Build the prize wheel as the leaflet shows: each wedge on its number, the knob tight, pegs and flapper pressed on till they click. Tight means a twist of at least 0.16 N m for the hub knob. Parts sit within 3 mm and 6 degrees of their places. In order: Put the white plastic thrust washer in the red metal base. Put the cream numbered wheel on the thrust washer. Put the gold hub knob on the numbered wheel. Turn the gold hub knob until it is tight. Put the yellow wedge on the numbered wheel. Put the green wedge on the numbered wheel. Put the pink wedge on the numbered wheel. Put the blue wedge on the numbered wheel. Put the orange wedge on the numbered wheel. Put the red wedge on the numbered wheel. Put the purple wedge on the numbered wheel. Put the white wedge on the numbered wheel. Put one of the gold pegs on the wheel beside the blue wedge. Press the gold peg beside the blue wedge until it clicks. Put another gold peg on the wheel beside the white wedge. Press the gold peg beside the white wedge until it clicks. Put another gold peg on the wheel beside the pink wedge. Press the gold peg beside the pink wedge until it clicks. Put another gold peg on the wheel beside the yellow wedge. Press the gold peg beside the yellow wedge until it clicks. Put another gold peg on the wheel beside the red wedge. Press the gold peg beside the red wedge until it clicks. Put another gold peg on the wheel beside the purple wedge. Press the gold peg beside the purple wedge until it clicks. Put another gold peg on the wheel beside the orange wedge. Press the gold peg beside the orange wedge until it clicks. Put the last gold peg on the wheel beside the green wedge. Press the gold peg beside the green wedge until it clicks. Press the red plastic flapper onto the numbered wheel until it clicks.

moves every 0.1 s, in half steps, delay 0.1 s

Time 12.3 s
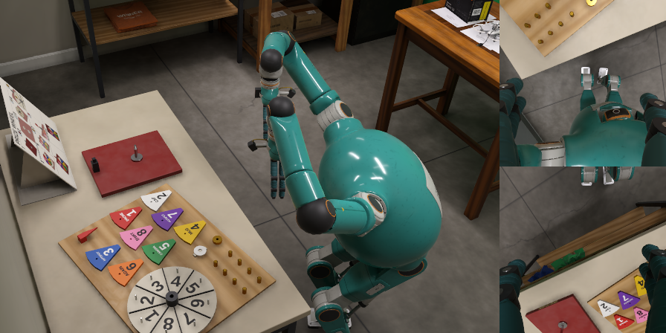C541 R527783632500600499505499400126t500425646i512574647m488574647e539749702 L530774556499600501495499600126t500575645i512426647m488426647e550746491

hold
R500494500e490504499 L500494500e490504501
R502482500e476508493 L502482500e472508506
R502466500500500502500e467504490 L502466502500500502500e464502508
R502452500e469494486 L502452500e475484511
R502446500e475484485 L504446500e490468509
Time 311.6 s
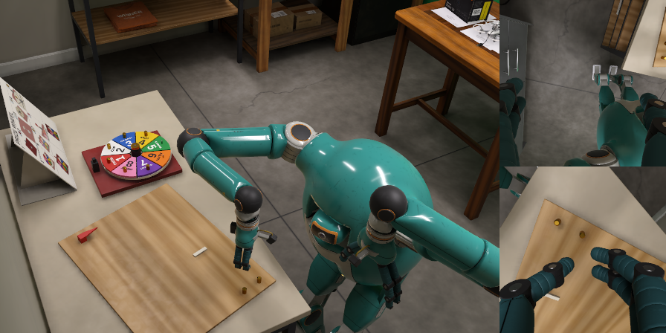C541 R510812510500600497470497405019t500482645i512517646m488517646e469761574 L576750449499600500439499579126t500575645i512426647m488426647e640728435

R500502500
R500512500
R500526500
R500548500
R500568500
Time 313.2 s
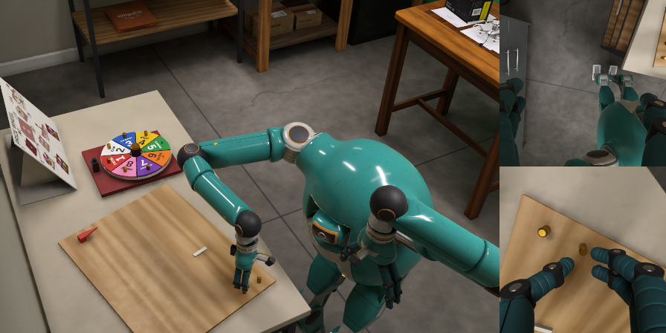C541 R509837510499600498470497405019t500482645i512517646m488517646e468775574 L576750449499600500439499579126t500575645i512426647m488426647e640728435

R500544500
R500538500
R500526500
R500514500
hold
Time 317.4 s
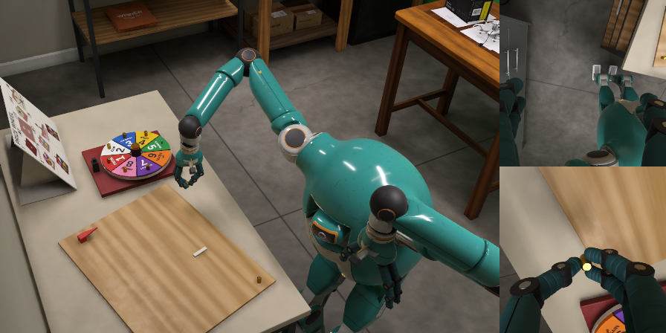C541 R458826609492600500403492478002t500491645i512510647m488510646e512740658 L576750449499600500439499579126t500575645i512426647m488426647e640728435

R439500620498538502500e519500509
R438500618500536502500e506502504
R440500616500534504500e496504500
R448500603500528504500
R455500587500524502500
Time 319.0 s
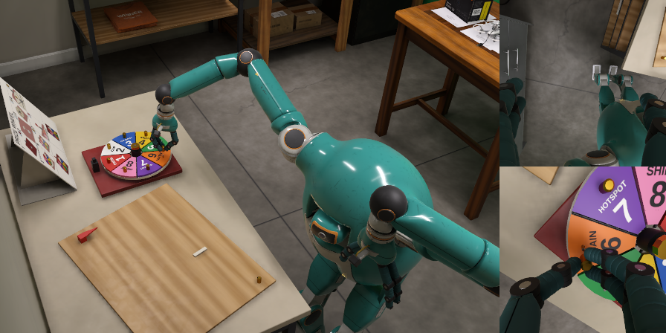C541 R434829651490599502403490523002t500491645i512510647m488510646e509743658 L576750449499600500439499579126t500575645i512426647m488426647e640728435

R498516496
R500516498498500500500
R500514498
R500512500
hold
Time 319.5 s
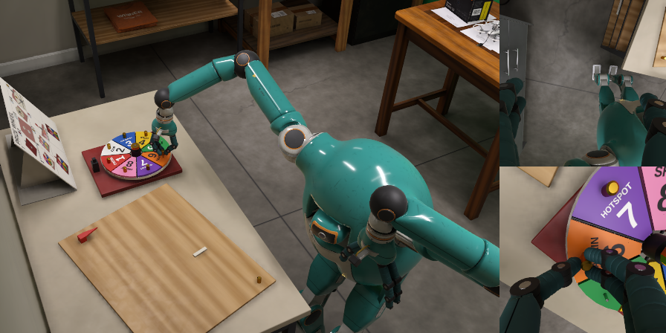C541 R434833650490599501403490523002t500491645i512510647m488510646e508744658 L576750449499600500439499579126t500575645i512426647m488426647e640728435

hold
hold
R500504500
R500510500500502500500
R500512500
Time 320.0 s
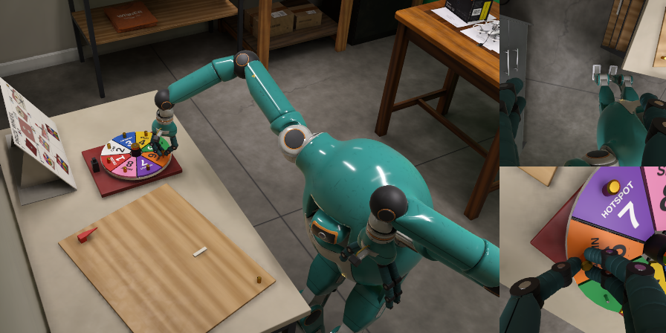C541 R434834650490599501403490523002t500491645i512510647m488509646e507744658 L576750449499600500439499579126t500575645i512426647m488426647e640728435

R500512502
R500510502
hold
hold
hold
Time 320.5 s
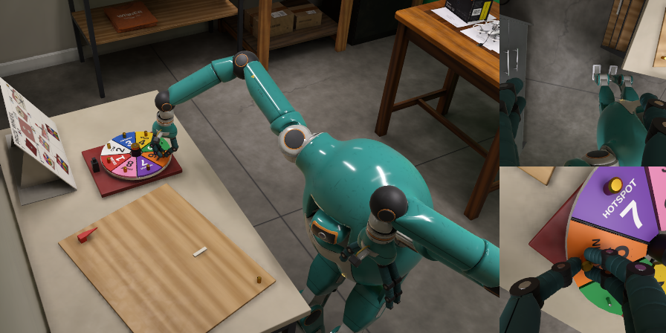C541 R434835650490599501403490524001t500491645i512510646m488509646e507745657 L576750449499600500439499579126t500575645i512426647m488426647e640728435

R500500500
hold
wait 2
Rt500502500i500497499
R498502500t500501500i500499500m500499500
Rt500499500i500501500m500501500
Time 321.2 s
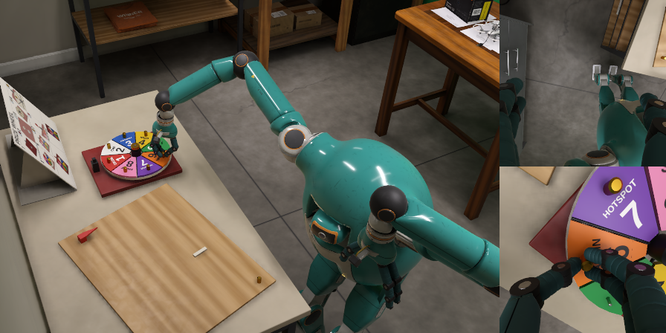C541 R434835650490599501403490524002t500491645i512510646m488509646e507744657 L576750449499600500439499579126t500575645i512426647m488426647e640728435

Rt500498499i500503500m500503500
Rt500496500i500504500m500505500
Rt500493500i500507500m500507500
Rm500506500
Ri500504500
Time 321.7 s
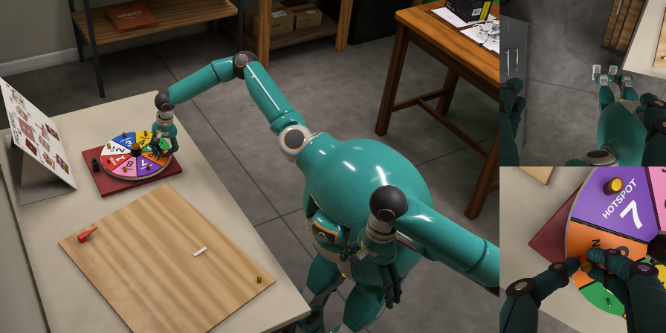C541 R434835650490600501403490524010t500486645i512514647m488513646e507745657 L576750449499600500439499579126t500575645i512426647m488426647e640728435

Ri500501500
Rt500499500
hold
hold
hold
R500498500
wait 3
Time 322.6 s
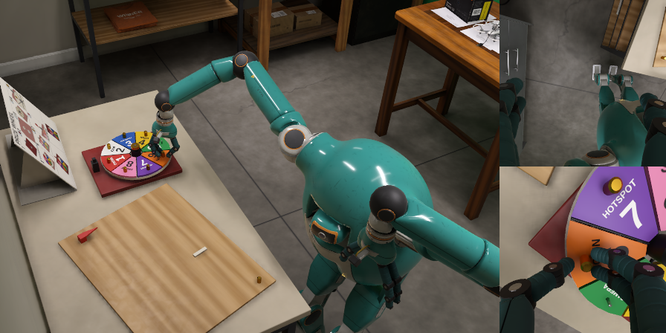C541 R434835650490599501403490524018t500482645i512517647m488517646e507745657 L576750449499600500439499579126t500575645i512426647m488426647e640728435

R500494500
R500484500
R500472500
R496466500
R482478505
R468494508
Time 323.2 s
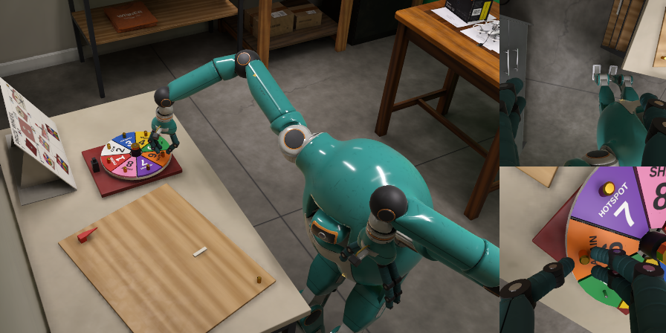C541 R434830650490599501403490524018t500482645i512517647m488517646e508743658 L576750449499600500439499579126t500575645i512426647m488426647e640728435

R474516505
R488528501
R498528500
R500530500
R500526502t500495503
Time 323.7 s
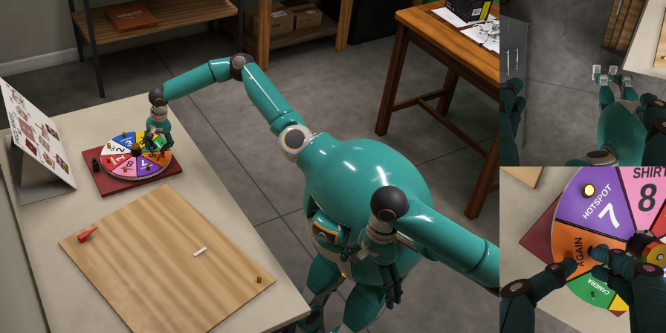C541 R429831651490599501403490524014t500486643i512517647m488517646e504746656 L577750449499600500439499579126t500575645i512426647m488426647e640728435

Rt500494503
Rt500493504
Rt500491504
R498516502t500490505
R498506502t500490505
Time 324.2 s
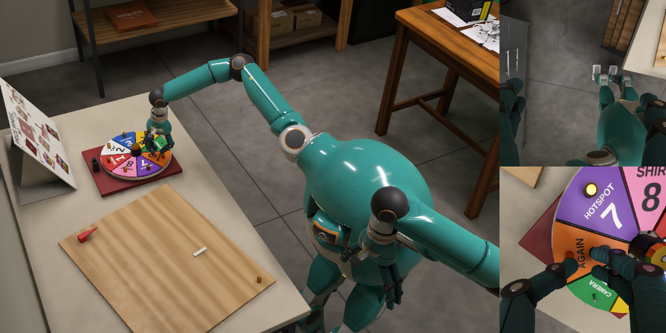C541 R429832651490600501403490524014t500486643i512517647m488517646e503746656 L577750449499600500439499579126t500575645i512426647m488426647e640728435

R502494496t500489505
R519484473502496500500t500489504
R541480444502490500500t500491503
R558484419500478502500t500501499
R569494402500466500500t500506498
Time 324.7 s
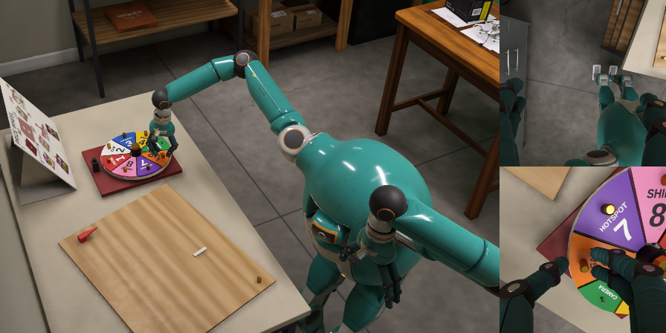C541 R436828641490599501402490515025t500475648i512517647m488517646e509742658 L576750449499600500439499579126t500575645i512426647m488426647e640728435

R572500394500454500500e529490510
R572500392500444500500e521496509
R574500392500438500500t500502499e510498505
R574500394502436500500
R574500394502434500500
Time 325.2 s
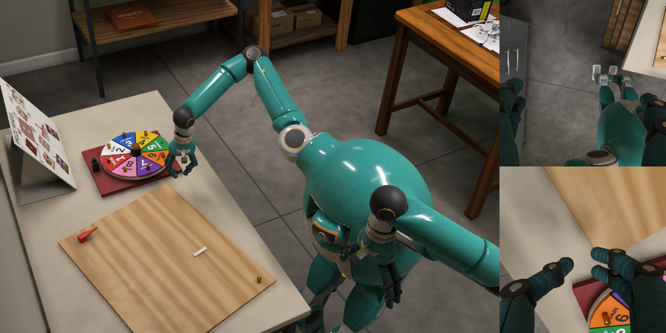C541 R455828615489599498405489470019t500481646i512517647m488517646e514740659 L576750449499600500439499579126t500575645i512426647m488426647e640728435

R574502392502434498500
R572502392500434498500
R572502392500434498500
R572500392502434498500
R568500398502438498500
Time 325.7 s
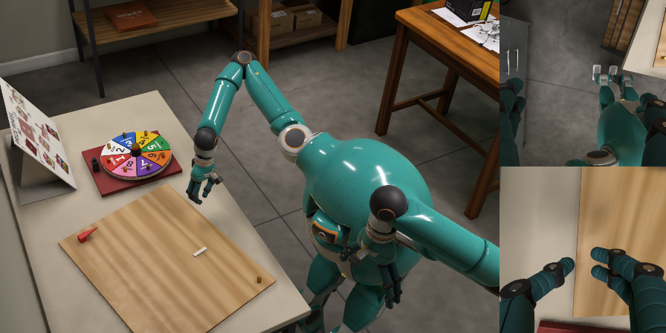C541 R477828583492600494445491417018t500482645i512517647m488517646e501745654 L576750449499600500439499579126t500575645i512426647m488426647e640728435

R550500427502456500500
R528500458502476500500
R517500473500484500500
R517502475500484498500
R519502475500486498500e475532485
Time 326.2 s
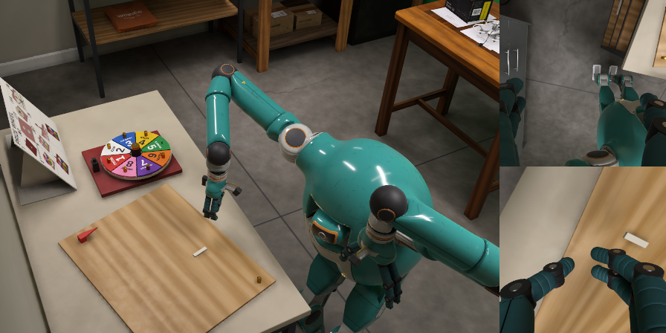C541 R485828570494600493470492405018t500482645i512517647m488517646e490751646 L576750449499600500439499579126t500575645i512426647m488426647e640728435

R519500475500486500500e473550487 Le500502500
R521500475500484500500e469568486
R520498471500482500500e465580478
R520500469500482500500e462602470
R526502460500478498500e459638446
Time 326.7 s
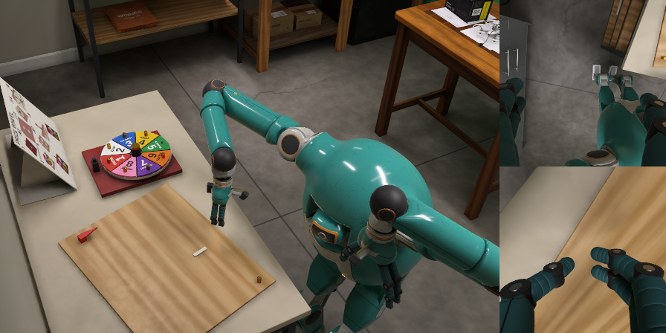C541 R490828564495600494483493402018t500482645i512517647m488517646e484763643 L576750449499600500439499579126t500575645i512426647m488426647e640728435

R531500452502474498500e460646422
R533498450502470500500e467606408
R537502446502466500500e471560403
R550500425502456502500e461514384
R563498406504444500500e460478360
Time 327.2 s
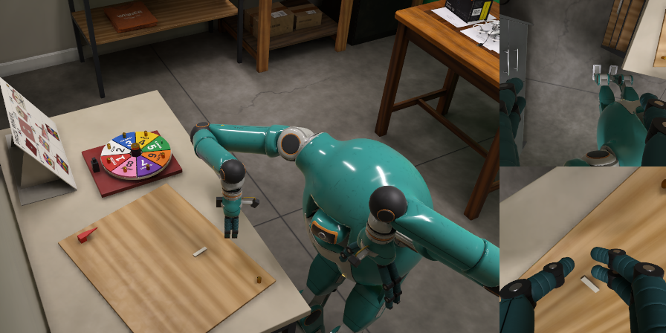C541 R499828551498600494510494401018t500482645i512517647m488517646e474793623 L576750449499600500439499579126t500575645i512426647m488426647e640728435

R572500396504438498500e469460345
R572502394504440498500e484450349
R565512406504448498500e501474366
R554522423502458498500e512504395
R533530454500470498500
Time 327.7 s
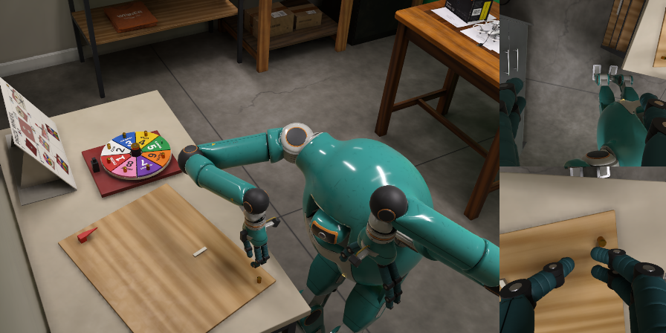C541 R518831523501600498561498421018t500482645i512517647m488517646e469786579 L576750449499600500439499579126t500575645i512426647m488426647e640728435

R513528481500482500500
R502518496498492500500
hold
hold
R500500500
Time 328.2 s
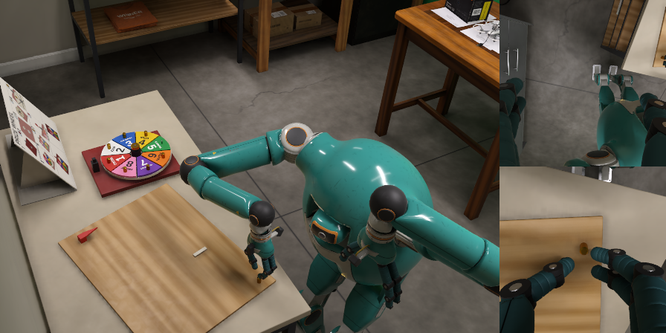C541 R520835520501600498568498427018t500482645i512517647m488517646e470788576 L576750449499600500439499579126t500575645i512426647m488426647e640728435

hold
R500508500500500498500
R500518500
R500534502
R500544500
R500540500500500498500
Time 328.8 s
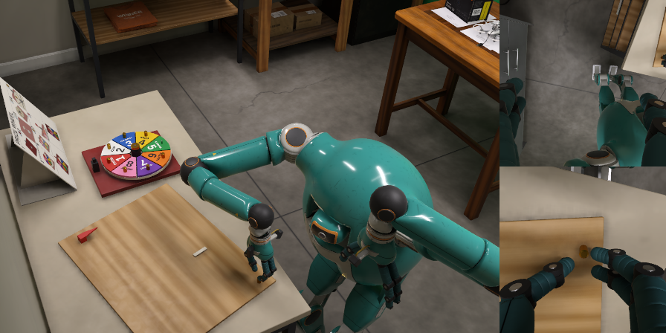C541 R520839520502600498568497427018t500482645i512517647m488517646e470791577 L576750449499600500439499579126t500575645i512426647m488426647e640728435

R500528500
R500514500
hold
R500500500
hold
Rt500503500i500497500m500498500
Rt500505500i500495500m500496500
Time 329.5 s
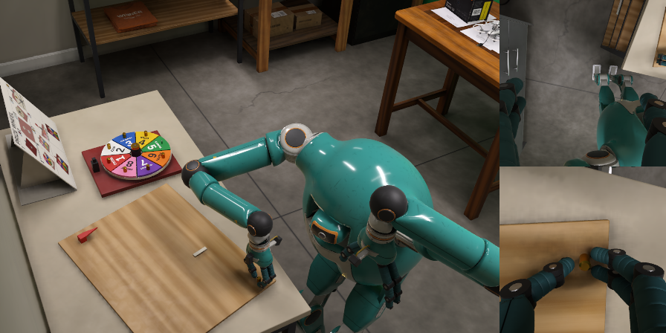C541 R520845520503600498568497427017t500482645i512517647m488517646e470795578 L576750449499600500439499579126t500575645i512426647m488426647e640728435

Rt500505500
Rt500505500i500495500m500496500
Rt500505500i500495500m500496500
Rt500505500i500495500m500496500
Rt500505500i500495500m500496500
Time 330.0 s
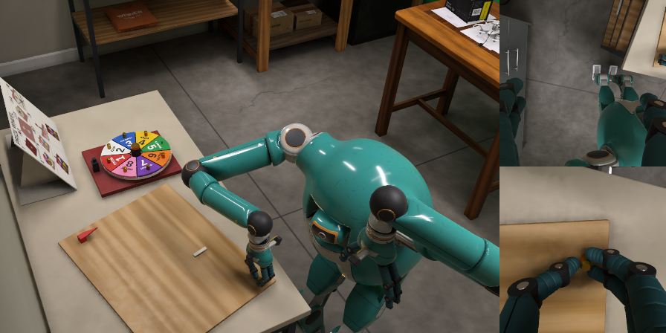C541 R520845520503600498568497427005t500489646i512510647m488512646e470795578 L576750449499600500439499579126t500575645i512426647m488426647e640728435

Rt500500499i500494500m500495500
Rt500499499m500495500
Rm500494500
Rt500504499i500497498m500499499
Rt500507498i500496498m500498498
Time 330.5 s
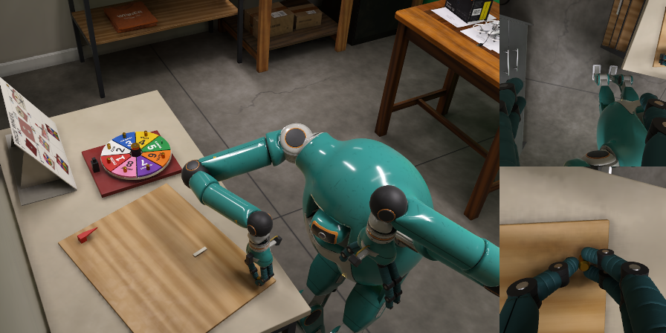C541 R520845520503600498568496427003t500487646i512506647m488507647e470795578 L576750449499600500439499579126t500575645i512426647m488426647e640728435

Rm500498498
hold
hold
R500488500
R500470502
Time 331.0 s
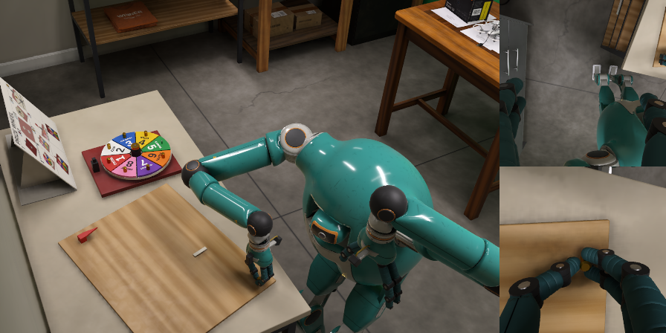C541 R520844520503600498568497427001t500489646i512507647m488508646e470794578 L576750449499600500439499579126t500575645i512426647m488426647e640728435

R494444508500504500500
R485428523500508500500
R467426552500512500500
R450438581500518500500
R441462599502526500500
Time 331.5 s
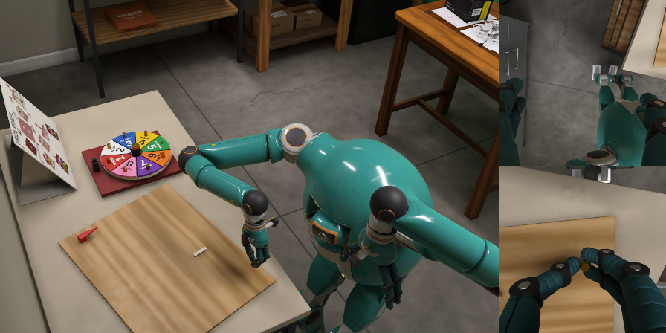C541 R515829528502600497563496422001t500489646i512507647m488508646e468786584 L576750449499600500439499579126t500575645i512426647m488426647e640728435

R440484606502530500500
R445496593500530500500
R452498579500526500500
R458500572502524500500e538472610
R454500579502528500500e552472613
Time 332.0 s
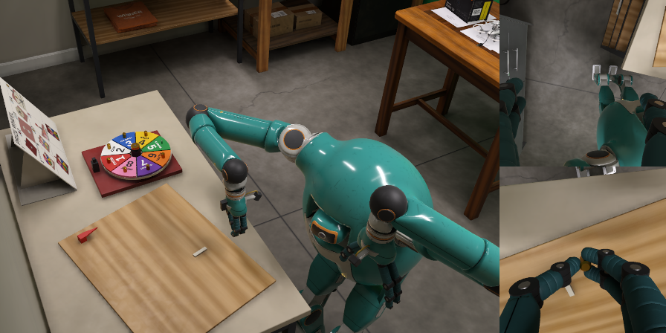C541 R500825555502600496539496408001t500489646i512507647m488508646e473772627 L576750449499600500439499579126t500575645i512426647m488426647e640728435

R449500587502532500500
R447498591502532500500
R449500589502530500500
R447500589500530500500e610352538
R441498597500534500500e605376518
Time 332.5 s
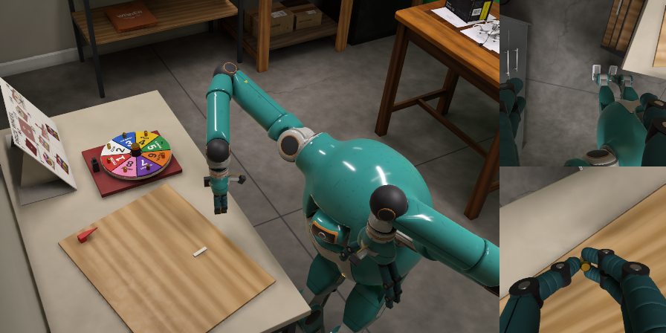C541 R487826576502600497513497401001t500489646i512507647m488508646e492750647 L576750449499600500439499579126t500575645i512426647m488426647e640728435

R436496606500538500500e591410509
R436498612500540500500e570440504
R436500612500538500500
R436500610502538500500
R436500608502538500500
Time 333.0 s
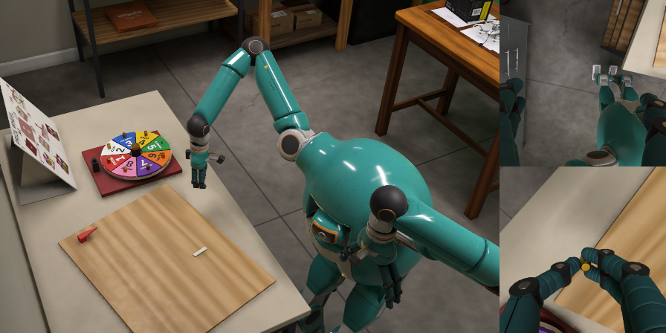C541 R470825604501600496478496402001t500489646i512507647m488508646e514727650 L576750449499600500439499579126t500575645i512426647m488426647e640727435

R436500610502538500500
R436500610502538500500
R438500608502540500500
R436500608502540502500
R436500608502538500500
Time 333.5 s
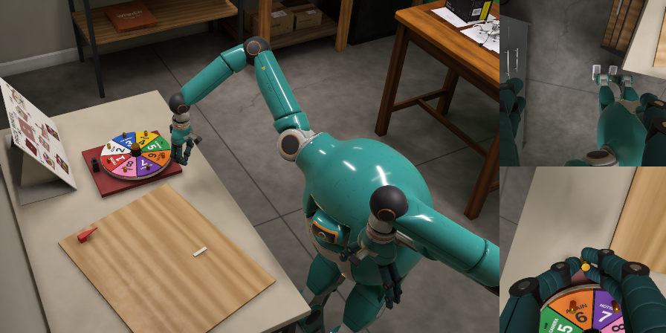C541 R451825637500600496442497419001t500489646i512507647m488508646e514729652 L576750449499600500439499579126t500575645i512426647m488426647e640728435

R438500608502538500500
R438500608502536500500
R438500608502532500500
R443500597502526502500
R450502581502522502500
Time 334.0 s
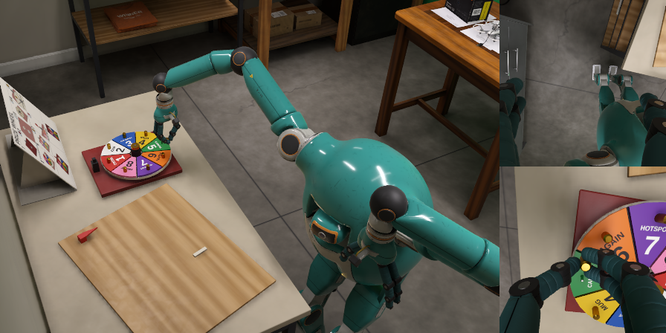C541 R436825662500600496421497439001t500489646i512507647m488508646e506738653 L576750449499600500439499579126t500575645i512426647m488426647e640728435

R467506556502514500500
R482510531502508500500
R493506512502504502500
hold
hold
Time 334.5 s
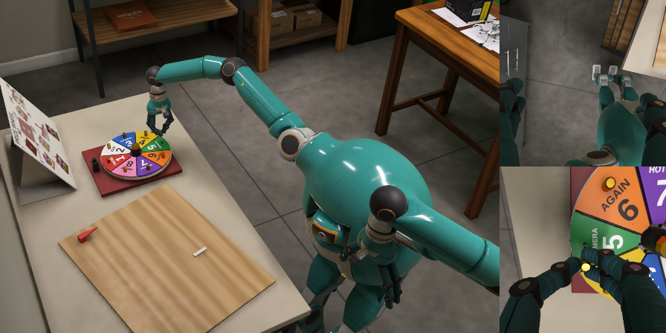C541 R429827673499600497415497447001t500489646i512507647m488508646e498747652 L576750449499600500439499579126t500575645i512426647m488426647e640728435

hold
R500504498
R502508494498500500500
R504512492
R502514492498500500500
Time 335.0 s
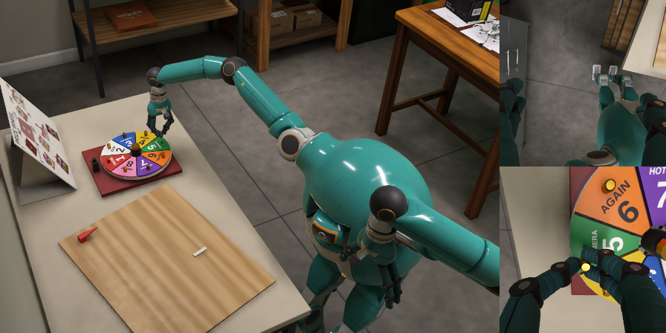C541 R429828672499600496415497447001t500489646i512507647m488508646e498747652 L576750449499600500439499579126t500575645i512426647m488426647e640728435

R502516496498500500500
R500518498
R500516498
R500514500
R500508500
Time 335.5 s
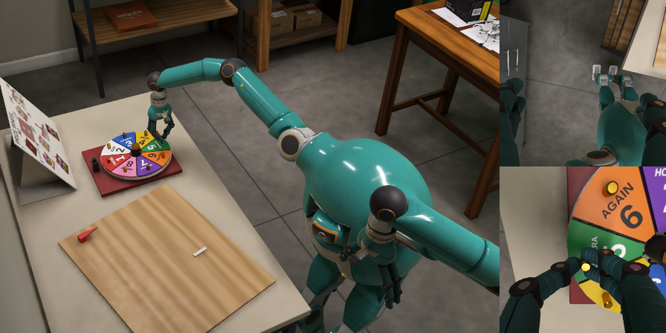C541 R430832671499600495415496447001t500489646i512507647m488508646e497748652 L576750449499600500439499579126t500575645i512426647m488426647e640728435

hold
hold
R500504500
R500510500
R502514500
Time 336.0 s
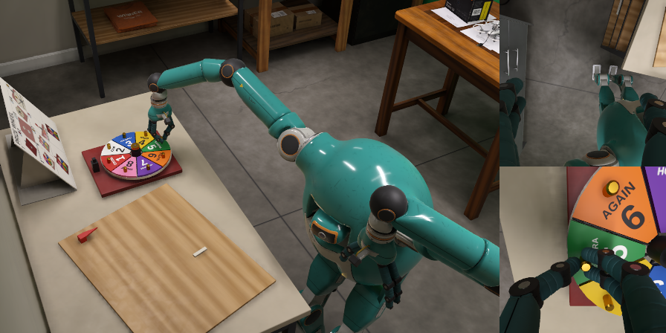C541 R430833671499600496415496447001t500490646i512507647m488508646e497749652 L576750449499600500439499579126t500575645i512426647m488426647e640727435

R500514500
R500510498
R500508498
hold
hold
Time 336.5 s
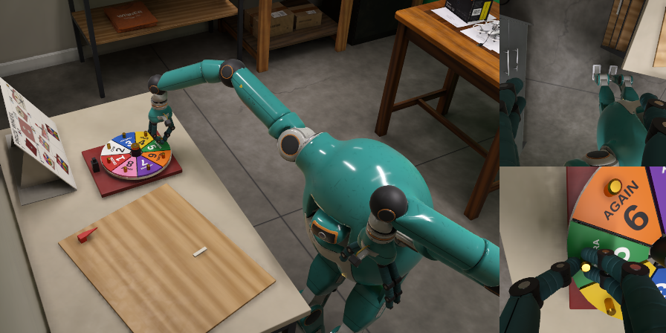C541 R430835671498600496415496447000t500490645i512506647m488508646e497749652 L576750449499600500439499579126t500575645i512426647m488426647e640728435

R500502498498500500500t500504498i500497498m500498499
Rt500499499i500503499m500503500
R500500500t500494500i500509500m500507501
Rt500493500i500510500m500508500
Rt500493500i500510500m500508500
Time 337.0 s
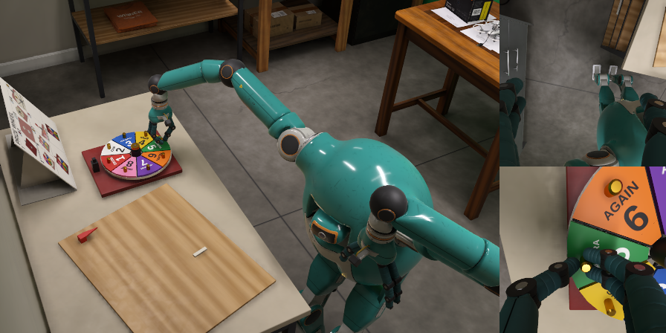C541 R430835671498600495415496447010t500485645i512512647m488513647e497749652 L576750449499600500439499579126t500575645i512426647m488426647e640728435

Rt500496500i500505500m500505500
Rm500502500
hold
R500498500
R500492500
R500484500
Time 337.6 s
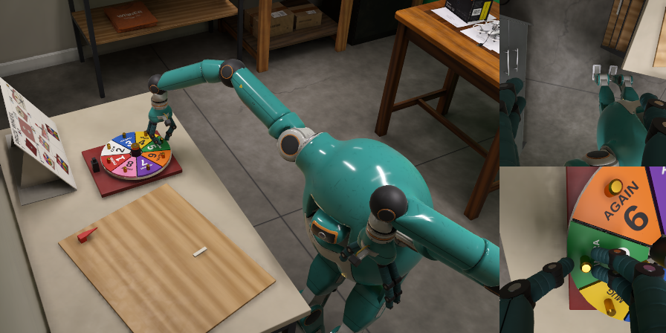C541 R430834671498600495415496447019t500481645i512517646m488517646e497749652 L576750449499600500439499579126t500575645i512426647m488426647e640728435

R498474498
R492468496
R481478489
R473496483
R477516487
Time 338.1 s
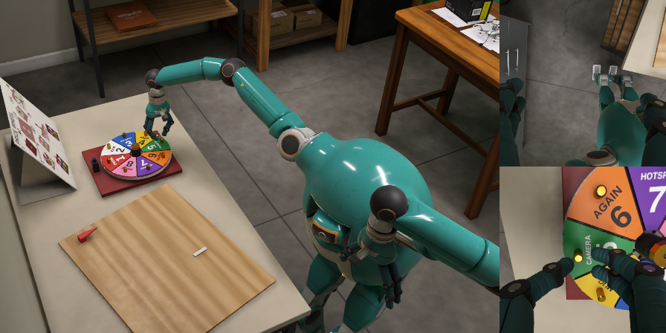C541 R426829669498600495415496447019t500481645i512517646m488517646e496750652 L576750449499600500439499579126t500575645i512426647m488426647e640727435

R488528495
R498528500
R500532498t500500501
hold
hold
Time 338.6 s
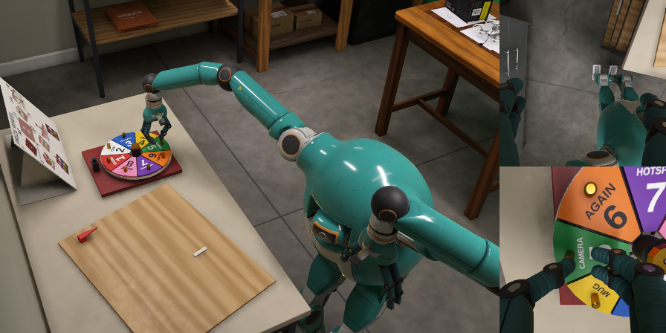C541 R425832669499600496415496447017t500483644i512517646m488517646e494752651 L577750449499600500439499579126t500575645i512426647m488426647e640727435

Rt500498502
Rt500498503
Rt500497503
R498520494498502502500
R498518492498506502500
R501518490498508500500
R503516486498510500500t500496502
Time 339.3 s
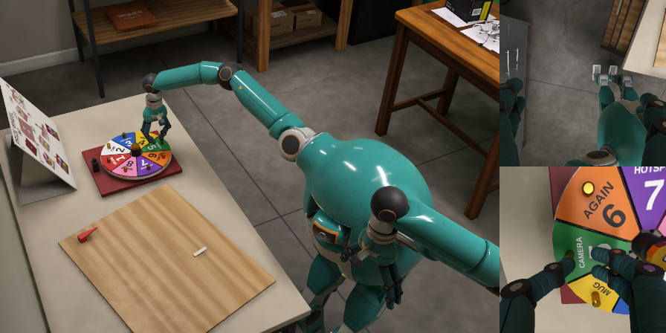C541 R425832668498600496413496450017t500483645i512517646m488517646e495752651 L577750449499600500439499579126t500575645i512426647m488426647e640728435

R503516486496510500500
R503516488496508500500t500496502
R502516492
hold
hold
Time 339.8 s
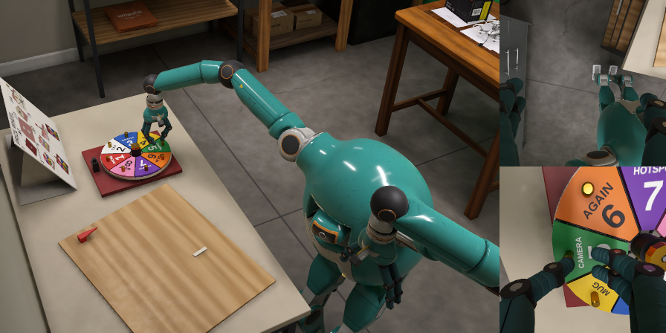C541 R426832667498600496410496456018t500482646i512517646m488517646e496750652 L577750449499600500439499579126t500575645i512426647m488426647e640728435

R500506496498500500500t500488502i500507500m500507500
R498492492498502500500t500486501
R493474480498514500500t500486501
R484460465498530500500t500494500i500503500
R475468441500556500500t500502499
R465484420500580498500t500505499
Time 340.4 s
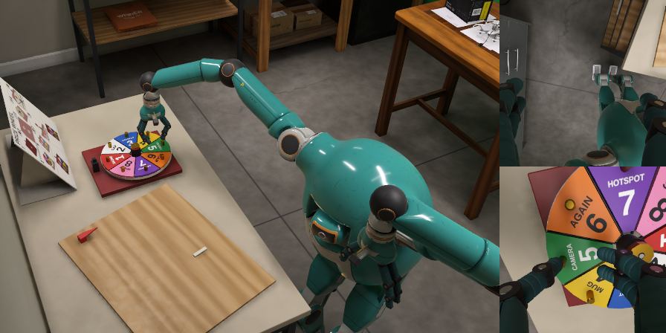C541 R423825659497600496403496478038t500469647i512524646m488524646e496749651 L576750449499600500439499579126t500575645i512426647m488426647e640727435

R459496410500594498500t500505499
R459500412500596498500
R459502412502598498500
R459502410502600498500
R461502414502602496500
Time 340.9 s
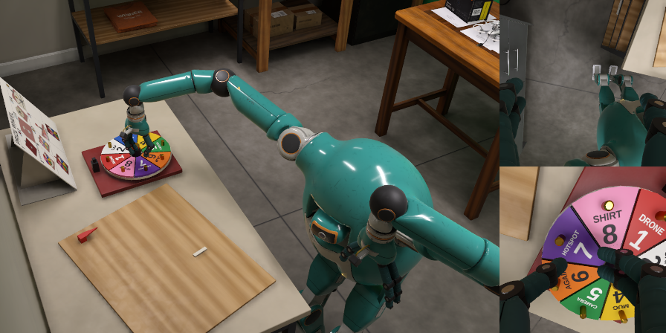C541 R412825635498600498421499561033t500474646i512524647m488524646e487758646 L576750449499600500439499579126t500575645i512426647m488426647e640727435

R466502424502602496500
R473500441502588498500
R482500461502566498500e476512467
R491500480502540498500
hold
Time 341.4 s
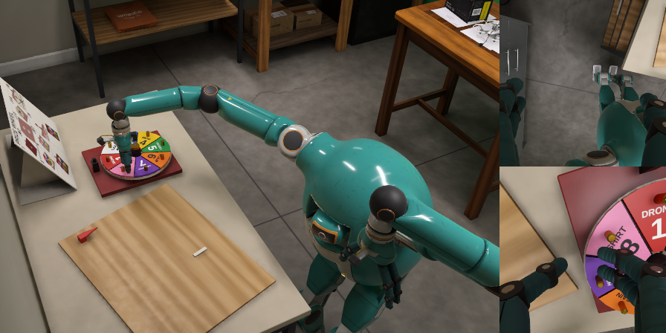C541 R406825621501600500478500598033t500474646i512524647m488524646e479765636 L576750449499600500439499579126t500575645i512426647m488426647e640728435

R500502500
hold
hold
B499498503
B497494511
B495488522
